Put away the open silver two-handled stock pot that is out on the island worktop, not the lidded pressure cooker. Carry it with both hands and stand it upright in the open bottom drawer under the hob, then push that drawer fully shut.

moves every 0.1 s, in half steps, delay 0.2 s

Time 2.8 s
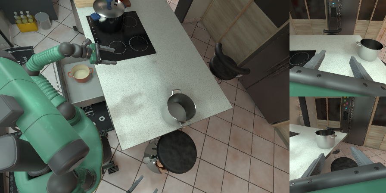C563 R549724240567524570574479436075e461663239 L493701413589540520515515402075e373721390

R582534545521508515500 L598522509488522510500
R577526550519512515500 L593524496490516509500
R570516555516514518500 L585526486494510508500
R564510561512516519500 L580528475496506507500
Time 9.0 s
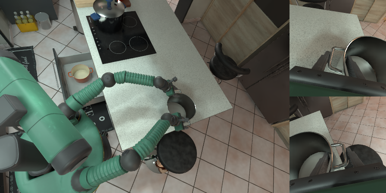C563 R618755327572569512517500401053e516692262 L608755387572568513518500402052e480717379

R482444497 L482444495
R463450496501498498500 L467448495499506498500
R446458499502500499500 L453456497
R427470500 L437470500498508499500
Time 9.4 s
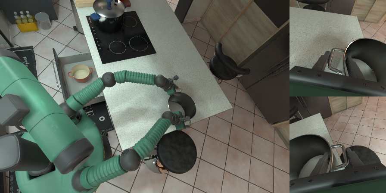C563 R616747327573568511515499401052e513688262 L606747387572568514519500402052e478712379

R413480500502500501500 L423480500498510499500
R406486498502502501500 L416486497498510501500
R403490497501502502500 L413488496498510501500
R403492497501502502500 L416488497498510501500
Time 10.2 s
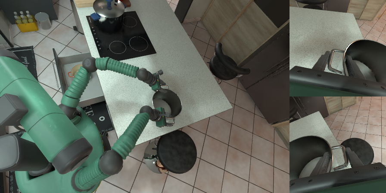C563 R581742327574568505508500400051e490671258 L576742387573568508510500401051e446701395

R422492498502500499500 L432490495498508501500
R441494498502500499500 L449490496498508501500
R460494497 L465492496498506501490
R480496497 L484492494
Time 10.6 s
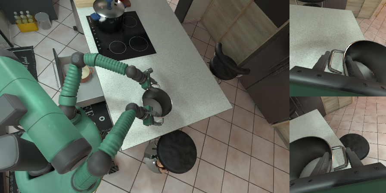C563 R564741326574567502504499400051e482668257 L561741388573568505507500400050e433699398

hold
hold
hold
hold
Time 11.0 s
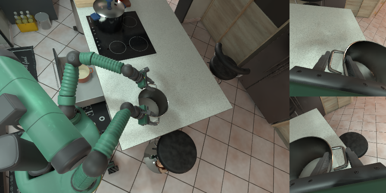C563 R560741326574568502503499400051e481668257 L558741388573568505506500400049e431699398

L494494495498506499500
R495492497502496501500
R497494497502496501490
R497494497
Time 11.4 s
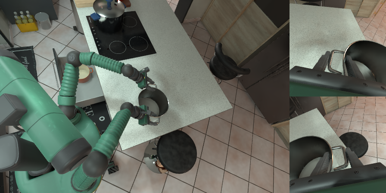C563 R560741326573568502504499400051e481668257 L558741388573568504505500400049e431700398

hold
hold
L496492495
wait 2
B500500501
B498503507
B494510518
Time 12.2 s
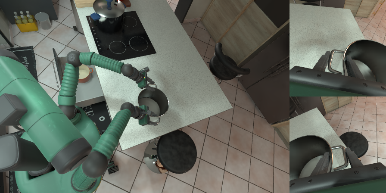C563 R560741326573568502504499400050e480668257 L558741388573568503505500400049e431700398

B491517530
R488490508501496498500 B487523541
B484528551
B481532560
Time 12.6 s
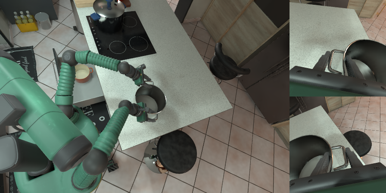C563 R553741338573568508511500401050e476667266 L546741399573568509512500401049e414700403

B479535567
B477538571
B476539574
B475539575
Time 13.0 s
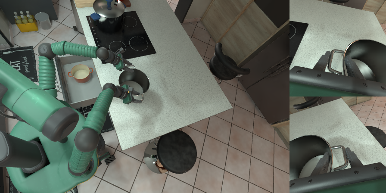C563 R525741372570568522530499405050e463667287 L506741431570568522531500405049e374700408

B476538574
B478537570
B479534565
B481531558
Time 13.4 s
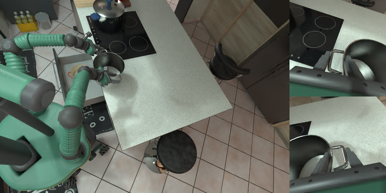C563 R483741404564568537551499414050e444667306 L452741456563568538552499414049e330700404

B485526549
B489521539
B492515528
B495508515
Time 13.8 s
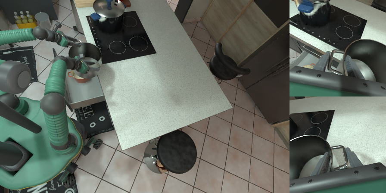C563 R449740420556568547565499424050e429667316 L409741467556568548565499424049e301700396

B500504506
B510508506
B523518513
L495500506498504499500 B533527519
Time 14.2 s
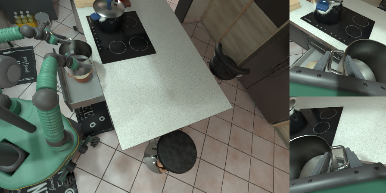C563 R441740424554568550568500427050e425667320 L399740468553568550569500427049e295700395

R482500516500496500500 B537532522
B537532522
L488492495 B532527519
B521517512
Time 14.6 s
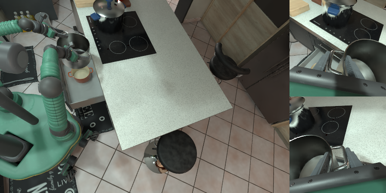C563 R430741447551568553573499431050e419668344 L385741489550568553573500431049e284701410

B509506505
hold
hold
hold
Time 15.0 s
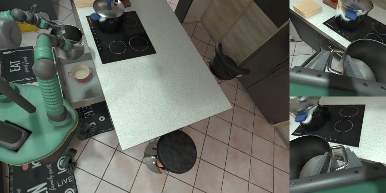C563 R420741460550568554575498434050e416667352 L374742501549568554575498434049e280700415

hold
hold
hold
hold
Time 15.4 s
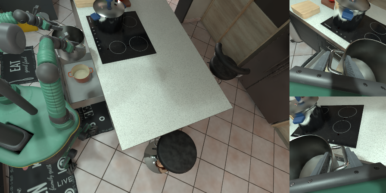C563 R424741457549568555575500434050e417667351 L378740498549568554575500434049e281700415

hold
hold
hold
R501496496 L501496496
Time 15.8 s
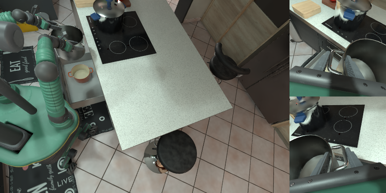C563 R422741458549568555575500434050e417667352 L376741499549568554575499434049e280700415

R498502494e501510504 L498500494e501510502
R498510494e501518504 L498510494e501518502
R501518496e499528502 L501518496e501532504
R501526496e499536502 L501526496e499542504
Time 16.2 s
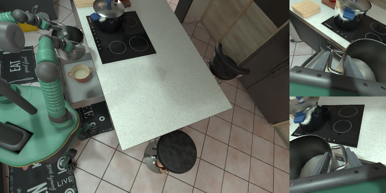C563 R422742458549568555575500434050e417669352 L376742499549568554575499434049e280702415

R501534496e499542502 L501534496e499548504
R501540496e499544504 L500540494e497550505
R500548494e498544507 L500548494e497552505
R500542494e497542505 L500542494e497550505
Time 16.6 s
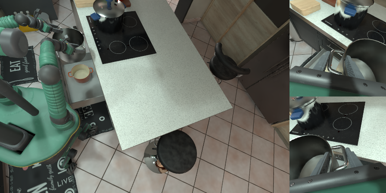C563 R422750458549568555575500434050e417678352 L377750499549568554575499434049e280710415

R499534496e499542502 L499534496e497548505
R499532496e499542502 L499530496e499548504
R500534494e499542502 L500534494e499550504
R500532494e498542501 L500532494e499548504
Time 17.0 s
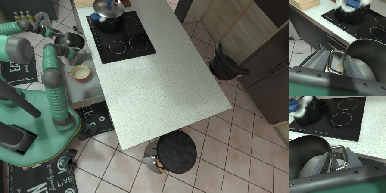C563 R422760458549568555575500434050e417687353 L376760499549568554575499434049e280719415

R501534496e499542502 L501534496e499550504
R501534496e499542502 L501532496e500548506
R501536496e499540502 L500534494e499548504
R501534496e499540502 L500532494e499548504
